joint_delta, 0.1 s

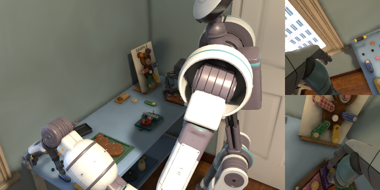R joints -12 34 31 104 20 -66 35, 414 -710 48, 2 1 -100, 67 -74 1, 9, tips 22 42 153, 34 71 155, 9 72 154. L joints 23 31 6 116 31 -91 8, 624 397 241, 0 0 -100, -100 0 0, 119, tips 21 13 152, 30 -130 154, 6 -130 154. Torso joints 553. Base. Camera -65 1046 1045, 32 -81 -50, -94 -34 -4

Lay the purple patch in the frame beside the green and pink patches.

R501498500493504507498491t501509497i499496499m500497499 B500500500
